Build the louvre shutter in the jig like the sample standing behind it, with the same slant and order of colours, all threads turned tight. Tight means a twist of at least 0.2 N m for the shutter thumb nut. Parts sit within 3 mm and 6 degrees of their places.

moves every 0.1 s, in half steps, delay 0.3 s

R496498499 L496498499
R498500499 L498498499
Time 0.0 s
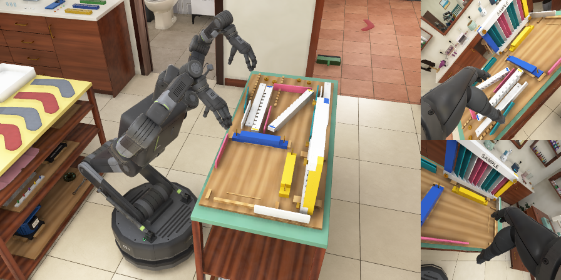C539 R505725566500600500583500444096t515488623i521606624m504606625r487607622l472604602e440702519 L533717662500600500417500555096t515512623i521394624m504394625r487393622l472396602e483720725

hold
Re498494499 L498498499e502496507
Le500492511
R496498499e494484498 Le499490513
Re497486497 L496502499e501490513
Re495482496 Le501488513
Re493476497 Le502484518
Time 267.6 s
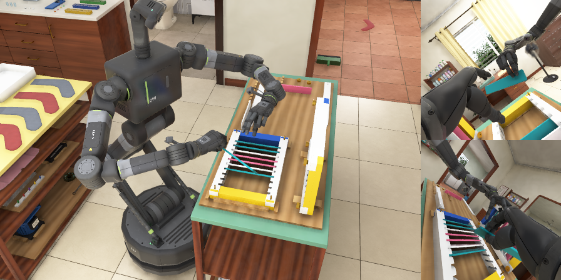C539 R508738538553577536560436548002t515536624i523553625m507553625r490543556l478541551e395727494 L538732553470577443536564568096t515512623i523394624m506393626r490460566l479461559e547720668

R495498473498532506500 L521512540512470496500e490458550
R495500473497532507500e489502502 L522512538511470498500
R498500467496536509500 L525514542513466499500
R499500463498540510500 L526514544515464499500
R500498461499542508500 L525514546515464499500
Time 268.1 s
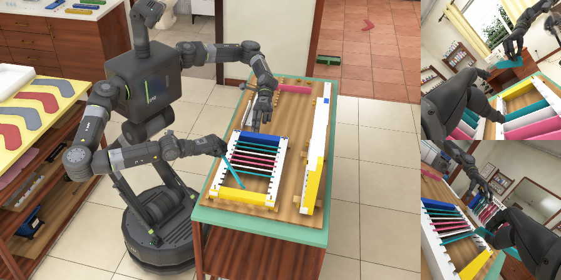C539 R508739530556582516576442529002t515536624i523553625m507553625r490543556l478541551e389713491 L545737564489584447516554582096t515512623i523394624m506393626r490460566l479461559e545711684

R500498461499542508500 L526514544515464499500
R499498463499542508500 L528516545515464501500
R499500463499540508500 L529516543514464503500
R499502463501540509500 L529516543514464503500
R501504464501540509500 L529514543514464503500
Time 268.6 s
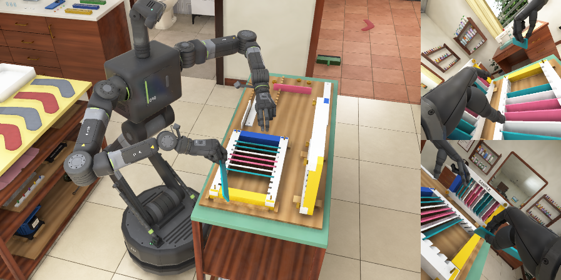C539 R508739520551586497586449502002t515536624i523553625m507554625r490543556l478541551e389721493 L553741575505590457490544589096t515512623i523394624m506393626r490460566l479461559e541702694

R499504463501540509500 L531514544515462506500
R499504463503540510500 L531516544515462506500
R500506461503540510500e540506502 L529516541513464505500
R502506462503540510500e542502501 L529516543512464507500
R502508462503540508500 L531516544512464509500
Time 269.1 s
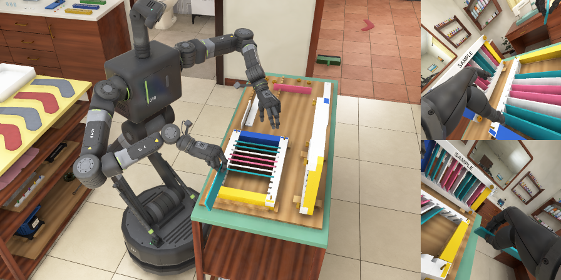C539 R507741510541590482585456471002t515536624i523553625m507554625r490543556l478541551e395726494 L561745587513595471461532586096t515512623i523394624m506393626r490460566l479461559e538702700

R500508461505540508500 L531516544512464509500
R500510461505540508500 L531516544512464509500
R500510461506538507500 L531516542511464511500
R500512461506538507500i499493497 L531516544511464511500
R499512459506540507500 L531516544510464512500
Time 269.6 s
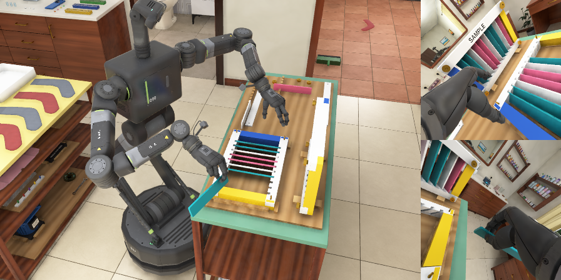C539 R507743500526593475573464442002t515536624i523553625m507554625r490543556l478541551e405727495 L568750598513598485434520572096t515512623i523394624m506393626r490460566l479461559e537702702

R500514461506540507500 L531516544508464512500
R498514461507540505500e540498509 L529514541508466512500e503494497
R499514459507540505500 L527514540507468511500
R499514459507540503500 L523510534505472508500
R499516459509540504500 L516508525503478508500
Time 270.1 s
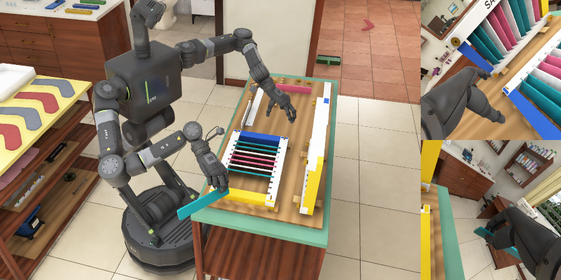C539 R507747490512596474551471419002t515536624i524553625m507554625r490543556l478541551e415729497 L576755610506600495413508549096t515512623i523394624m506393626r490460566l479461559e537702702

R499516459509540504500 L508504514502488505500
R497516458508540501500 L502500505
R496516460508538501500
R496516460508538501500
R497516458509540499500
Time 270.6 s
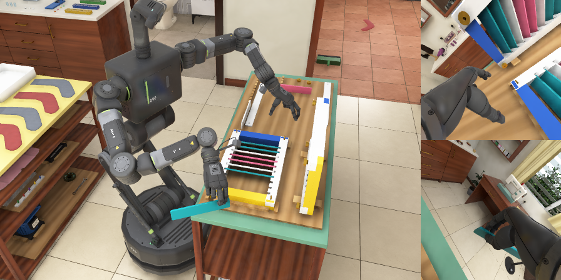C539 R507751480501598479520479404002t515536624i524553625m507554625r490543556l478541551e424729500 L581758616500600499405500533096t515512623i523394624m506393626r490460566l479461559e537702701

R497516458509540499500
R497516458509540499500
R499516459509540499500e540480517
R498516461508538497500
R495514462508536497500
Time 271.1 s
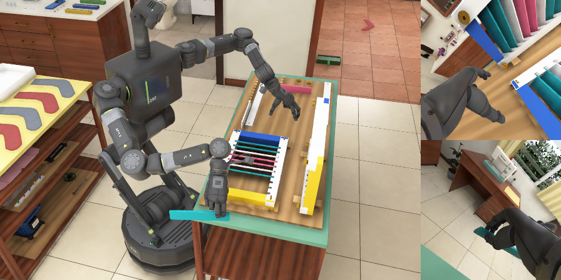C539 R506756470495599488487487402002t515536624i524553625m507554625r490543556l478541551e433728504 L581758616500600500406500533096t515512623i523394624m506393626r490460566l479461559e537702701

R496512466506530496500
R497508475503522497500
R497504486503514499500 L497496501
Rt502515495i499494498m499492496l500501500
hold
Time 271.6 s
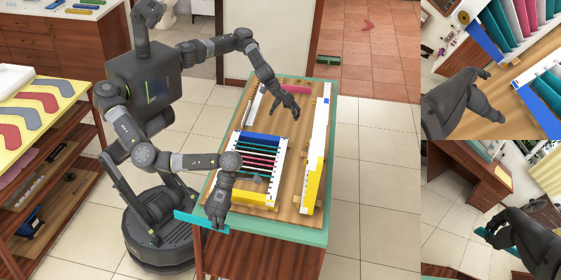C539 R506760461495600496458495409002t515536624i524553625m507554625r490543556l478541551e443723508 L581758616500600500406500533096t515512623i523394624m506393626r490460566l479461559e537702701

hold
hold
hold
hold
R496498499 L496498499
hold
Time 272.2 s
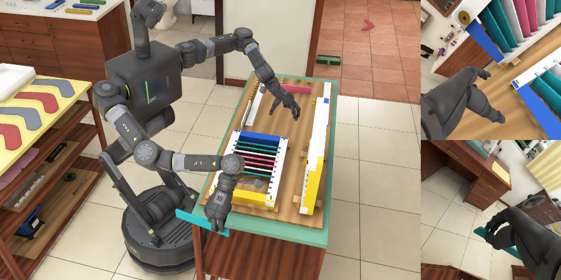C539 R506761460495600497454495411002t515537624i525554625m507554625r490543556l478542551e445722509 L581757617500600500406500533096t515512623i523394624m506393626r490460566l479461559e537702702

R496496499
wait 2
L498496499 B499503502
B496512508
B491524516
B487536525
B483545531
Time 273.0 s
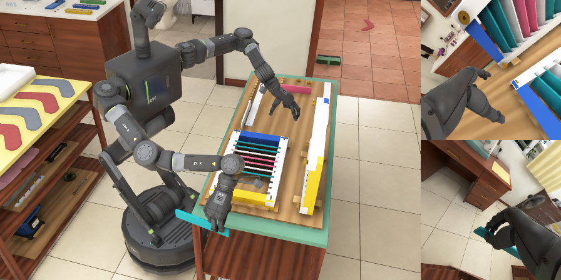C539 R506760460495600498454496411002t515537624i525554625m507554625r490543556l478542551e445722509 L581757617500600500405500533096t515512623i523394624m506393626r490460566l479461559e537702702

B480552536
B479554537
B480553537
B481548534
B484542530
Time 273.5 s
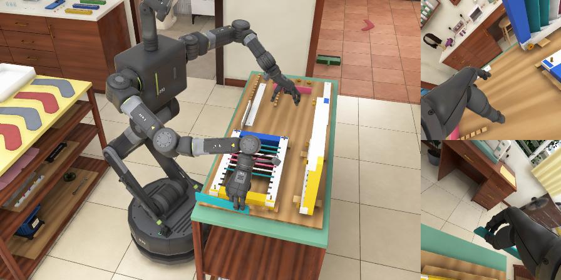C539 R528760488495600497463495407002t515537624i525554625m507554625r490543556l478542551e462722531 L587757651500600500403500524096t515512623i524394624m506393626r490460566l479461559e535702732

B488533523
B492521514
B497509506
hold
hold
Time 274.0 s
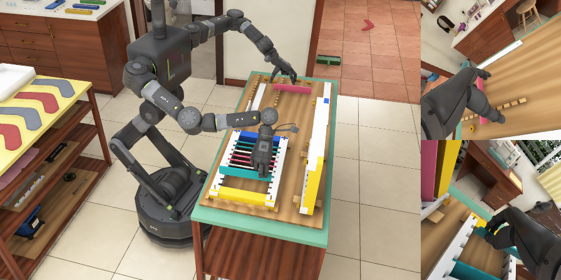C539 R550760526496600496474495404002t515537624i525554625m507554625r490543556l478542551e480722560 L590757695500600499401500512096t515512623i524394624m506393626r490460566l479461559e529702768

R500500500
hold
R499494508498500499500
hold
hold
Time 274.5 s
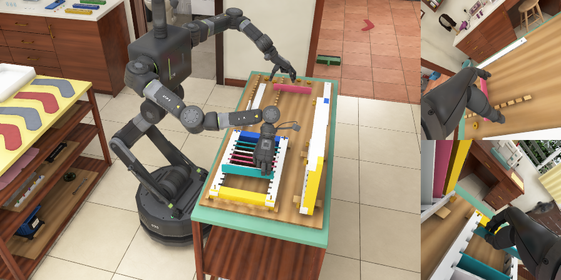C539 R552761528496600497475496403002t515537624i525554625m507554625r490543556l478542551e481722563 L590757697500600500401500511096t515512623i524394624m506393626r490460566l479461559e529702771

hold
R497498497
hold
R497500501
R494514498
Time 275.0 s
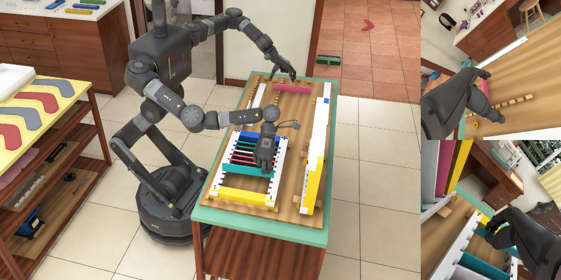C539 R552761529496600496475495403002t515537624i525554625m507554625r490543556l478542551e482722563 L590757698500600500401500511096t515512623i524394624m506393626r490460566l479461559e529702771

R494528493500502500500
R491536490500504500500
R494532493t502514495i497493497
R495526496
R496518499
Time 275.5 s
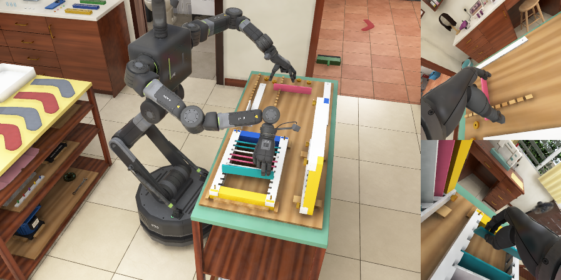C539 R552763528496600496475495403002t515537624i525554625m507554625r490543556l478542551e481723563 L590757698500600499401500511096t515512623i524394624m506393626r490460566l479461559e529702771

R496510500
hold
hold
hold
hold
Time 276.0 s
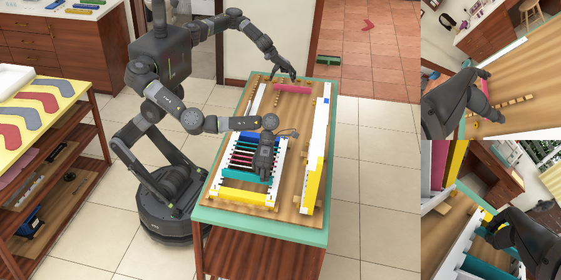C539 R551769527496600496473495404002t515537624i523554625m507554625r490543556l478542551e481726564 L590757698500600500401500511096t515512623i524394624m506393626r490460566l479461559e529702771

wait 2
Rt501507498i500496499m499496498
Rt499500500i500499500m500499500
Rt500499500i500501500m500501500
Rt500499500i499502500m500502500
Rt500499500i500503500m500503500
Rt500498500i500503500m500503500
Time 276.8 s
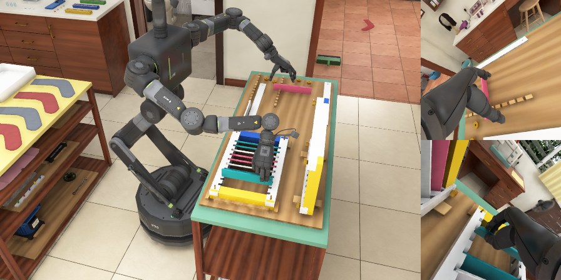C539 R551769528496600496473495404003t515536624i524554626m506554625r490543556l478542551e481726564 L590757698500600500401500511096t515512623i524394624m506393626r490460566l479461559e529702771

Rt500494500i500507500m500507500r500499504l500498503
Rt500496500i500506500l500499503
Rt500498500m500505500r500498507l501497504
Rr500500504l501499505
Rr500501503l500500503
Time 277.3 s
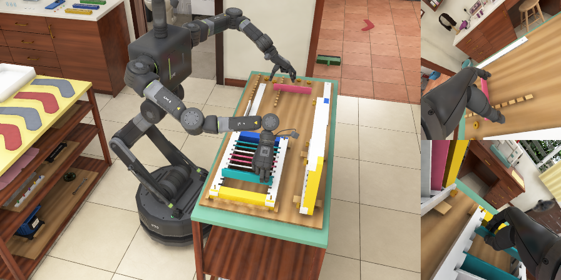C539 R551770528496600496473495404011t515532624i523559625m506559625r490543557l478542551e481726564 L590757698500600500401500511096t515512623i524394624m506393626r490460566l479461559e529702771

Rr500500502l500500503
hold
hold
R487498501503502499500r500499501l501500501
R474498505503502497500l501500501
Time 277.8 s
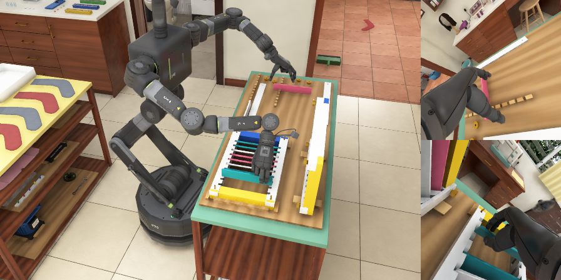C539 R551770528496600496473495404018t515530624i523563626m506563625r490541564l478539558e481726564 L590757698500600500401500511096t515512623i524394624m506393626r490460566l479461559e529702771

R467498509r500499501
R466498511r500500501
R467498509503500499500r500500501
R467498509
R469498509503502497500
R469498509
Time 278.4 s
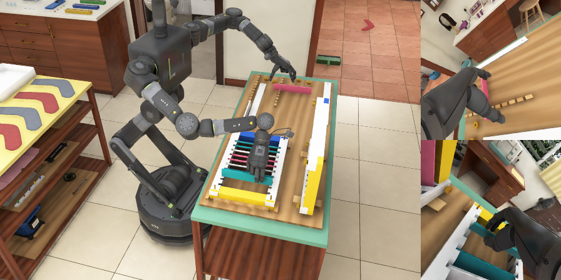C539 R546769529497600497473496404018t515530624i523563626m506563625r490540565l479539559e475730560 L590757698500600500401500511096t515512623i524394624m506393626r490460566l479461559e529702771

R467498507
R467498507501500498500e470508482
R469498508e472502479
R471498508503500499500e475498480
R481498506e485498488
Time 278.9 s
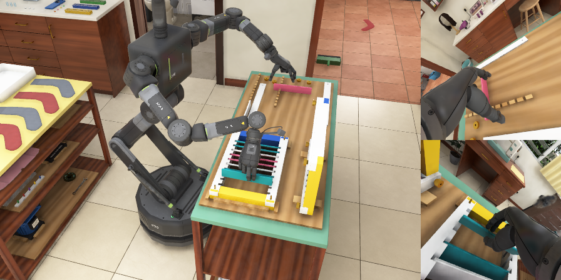C539 R539769532499600499472498404018t515530624i523563626m506563625r490540566l479539559e468734556 L590757698500600500401500511096t515512623i524394624m506393626r490460566l479461559e529702771

hold
hold
hold
hold
R498498499501500498500
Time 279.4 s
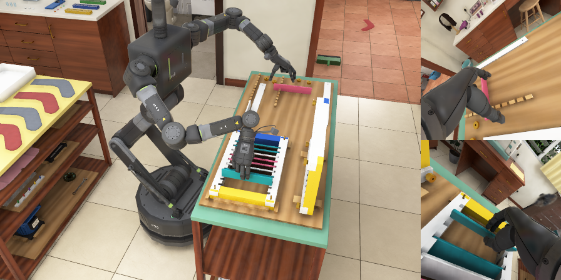C539 R533769533500600500472500404018t515530624i523563626m506563625r490540566l479539559e463734553 L590757698500600500401500511096t515512623i524394624m506393626r490460566l479461559e529702771

hold
hold
Rt500502500i500497500m500497500
Rt500505500i500495500m500495500
Ri500494500m500495500
Rt500504500i500494500m500495500
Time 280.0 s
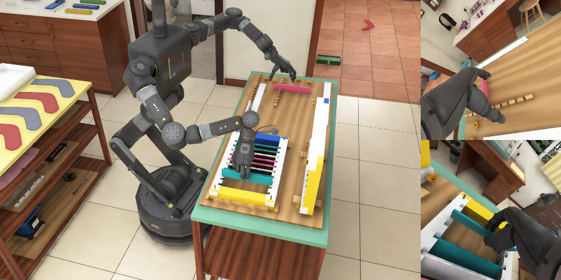C539 R534769533500600500472500404018t515530624i523563626m506563625r490540566l479539559e463735552 L590757698500600500401500511096t515512623i524394624m506393626r490460566l479461559e529702771

Rt500504500i500494500m500495500
Rt500504500i500494500m500495500
Rt500499500i500499500m500494500
Rt500504499i500497499m500498499
Rt501511496i499495497m499497497r500500498l500500498
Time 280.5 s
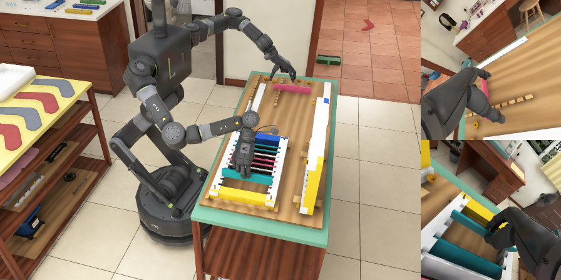C539 R534769533500600500472500404005t515536625i524555626m506556626r490540566l479539559e463735552 L590757698500600500401500511096t515512623i524394624m506393626r490460566l479461559e529702771

Rt501518494i498492497m499496497r500500497
R498494499i498492497m499494497l501500497
R498478499m500493497r500500497e500470483
R496458499503500499500t502515495m500492496r500500497l501501498e501446470
R494448493510500497500l500500498e496446471
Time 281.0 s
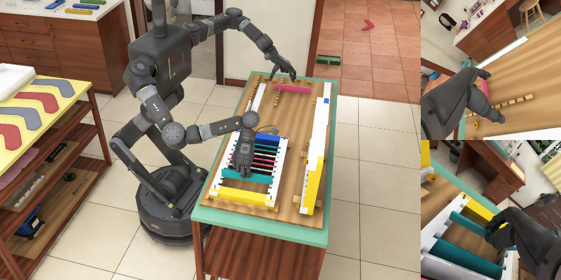C539 R534769533500600500472500404002t515537624i524554626m506555625r490540564l479539558e463735553 L590757698500600500401500511096t515512623i524394624m506393626r490460566l479461559e529702771

R493450489521498495500r500500497l500500498e493464478
R493464485533498493500e487478482
R494480483538498491500r500501497l500501498
R493490480540498491500
R494496483540496491500
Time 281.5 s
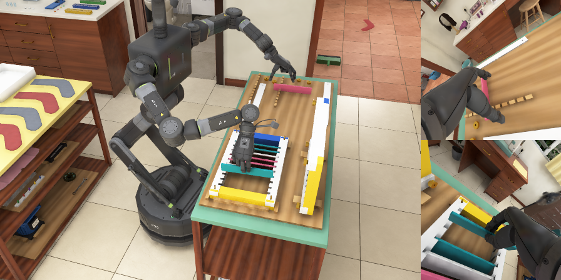C539 R533760532502600509472509404002t515537624i524554626m507555625r490540560l479540554e462726547 L590757698500600500401500511096t515512623i524394624m506393626r490460566l479461559e529702771

R492500482540498491500r499501498l500501498
R494504483540498490500
R492510482540498491500
R493516485540496491500t503515494r500502499
R495524485537498493500
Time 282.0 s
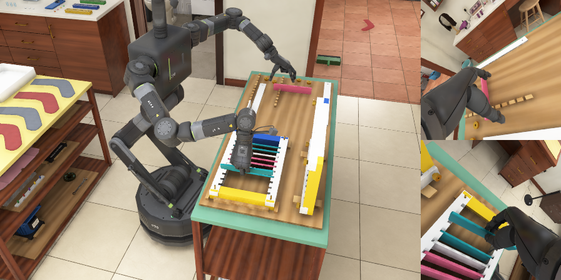C539 R532758529509590542476543413002t515537624i524554626m507555625r490541557l479541552e459724545 L590757698500600500401500511096t515512623i524394624m506393626r490460566l479461559e529702771

R496530488533498493500
R497536492519500494500
R495536496
R496524499500500500500
hold
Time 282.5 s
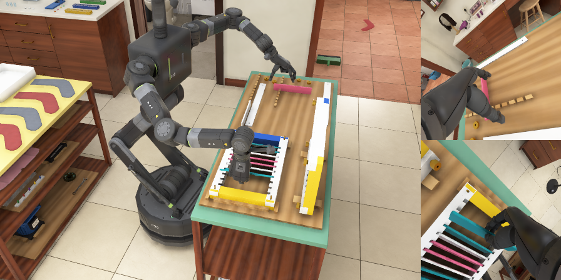C539 R532763527513572568481569430002t515537624i524554626m507555625r490543556l478541551e459724545 L590757698500600500401500511096t515512623i524394624m506393626r490460566l479461559e529702771

R499500502500500500500
hold
hold
hold
hold
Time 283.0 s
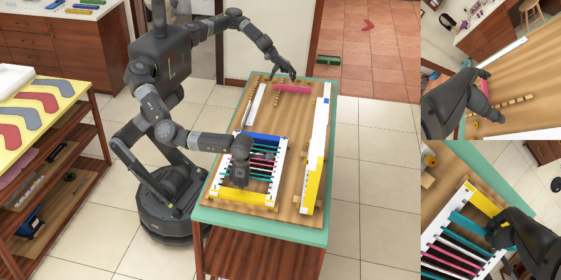C539 R532768527513571569482570431002t515537624i524554626m507555625r490543556l478541551e459726546 L590757698500600500401500511096t515512623i524394624m506393626r490460566l479461559e529702771

R499504504497502503500
R499512508493504506500
R501518513493504506500
R503516514497504503500
R504512512
R503508508498502499500
R502506505499502497500
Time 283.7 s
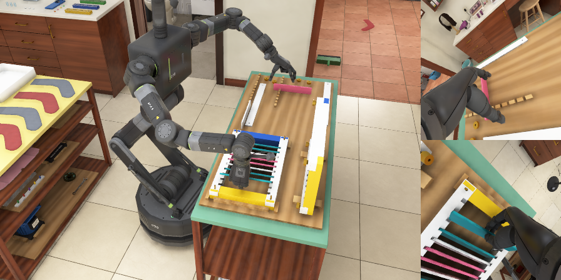C539 R532770528512573567478568430002t515537624i524554626m507555625r490543556l478541551e459727546 L590757698500600500401500511096t515512623i524394624m506393626r490460566l479461559e529702771

R502506505
R500504504499504497500
R500504506500504496500
R498510512500504496500
R500516517
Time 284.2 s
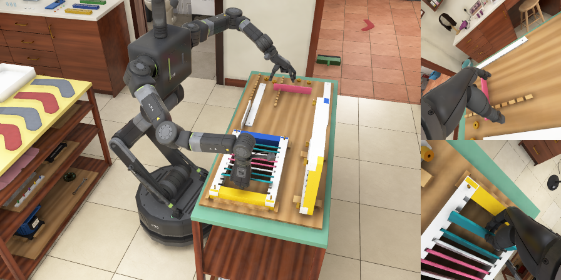C539 R533773530514574566477567430002t515537624i524554626m507555625r490543556l478541551e459729547 L590757698500600500401500511096t515512623i524394624m506393626r490460566l479461559e529702771

R502522522499502497500
R503526527
R503526527
R502524524500502500500
R499514515
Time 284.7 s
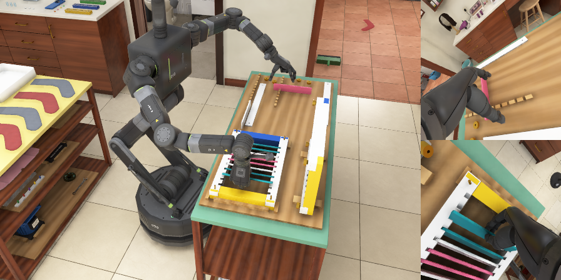C539 R534776533518574565477567430002t515537624i524554626m507554625r490543556l478541551e457732548 L590757698500600500401500511096t515512623i524394624m506393626r490460566l479461559e529702771

hold
hold
hold
hold
hold
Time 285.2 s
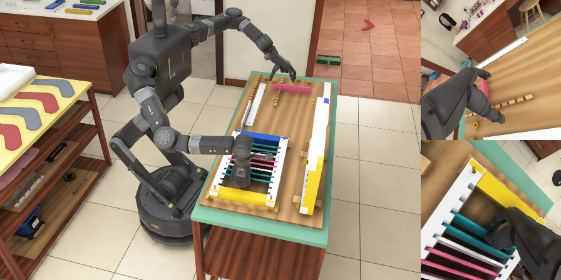C539 R535781538519574564477567430002t516537624i524553626m507554625r490543556l478541551e456736549 L590757698500600500401500511096t515512623i524394624m506393626r490460566l479461559e529702771

hold
Rt500494500i500499500m500499500l501500500
Ri500499500m500499500
R498498499t501495499i500500499m500499500
Rt501494500i500501500m500501500
Rt499495500i500501500m500501500
Rt499497501
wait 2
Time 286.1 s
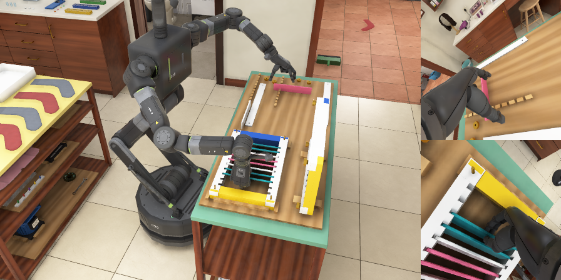C539 R535781538519574565476567430008t516530623i524553625m507554625r490543556l479541551e456736549 L590757698500600500401500511096t515512623i524394624m506393626r490460566l479461559e529702771

hold
R494486487t500502500i500511500m499510500r500497510l501498508
R490472475t500501500i500513500m499511500
R487458465i500510500
R487454465m500504500r500500502l500500502
R490448470r500500501l500500501e497468484
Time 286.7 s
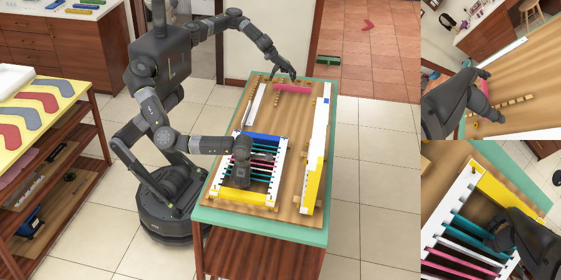C539 R535780538519574565477567430014t515527624i524556626m507556625r490542558l479541552e456736549 L590757698500600500401500511096t515512623i524394624m506393626r490460566l479461559e529702771

R494446487498498499500
R497448518496490500500
R501454548491480501500
R506466575489470502500e501492498
R507478588484466503500e500484494
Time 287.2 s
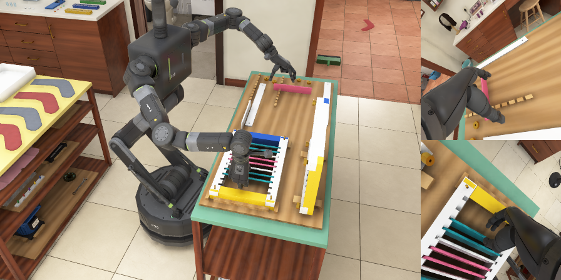C539 R533769531519574564477567429023t515528624i524566626m506566625r490540566l479539559e456729545 L590757698500600500401500511096t515512623i524394624m506393626r490460566l479461559e529702771

R506484592484464503500e503476493
R504486591485464501500e507472492
R504486591485464499500e511468493
R504486591485464499500e517472500
R504486591486464497500e524472505
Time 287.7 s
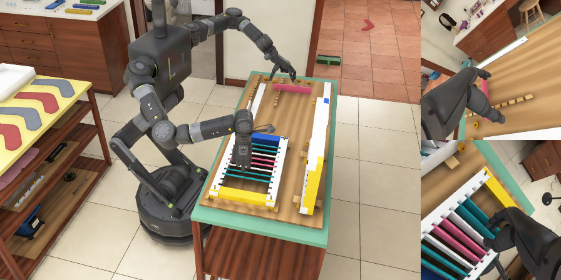C539 R533762548503581558494558419023t515528624i524566626m506566625r490540566l479539559e456726544 L590757698500600500401500511096t515512623i524394624m506393626r490460566l479461559e529702771

R503488593484464496500e527476508
R503492593485464494500e532480512
R503494593485464494500e535478515
R502496591486464492500e537482520
R501496592486464492500e539490526
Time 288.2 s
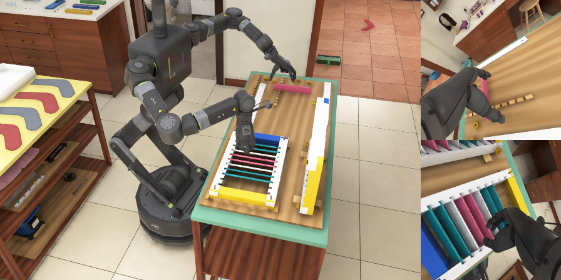C539 R534760570488589545521546414023t515528624i524566626m506566625r490540566l479539559e461719544 L590757698500600500401500511096t515512623i524394624m506393626r490460566l479461559e529702771

R501500592488464491500e540500530
R501502592488464491500e541502533
R501504592489464489500
R501504592487464489500
R499506592487464489500
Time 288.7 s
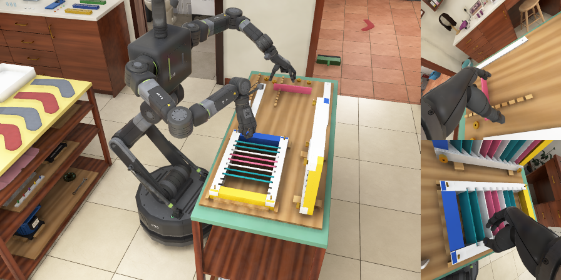C539 R535759593482594528550533420023t515528624i524566626m506566625r490540566l479539559e470716550 L590757698500600500401500511096t515512623i524394624m506393626r490460566l479461559e529702771

R499508592490464488500
R499510592492464486500
R500512590492464486500e536500546
R500512590492464486500
R498510589493464485500
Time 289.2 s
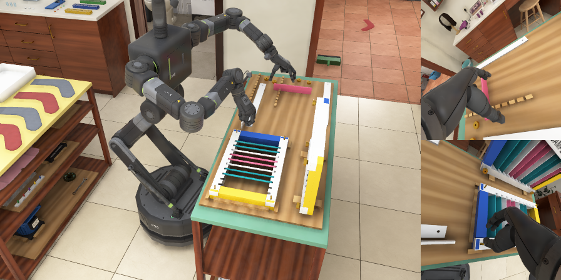C539 R536761616484598512575520437023t515528624i524566626m506566625r490540566l479539559e481717560 L590757698500600500401500511096t515512623i524394624m506393626r490460566l479461559e529702771

R497512587495466485500
R498510578495470485500
R499508559496476488500
R499506542499482491500
R497502518
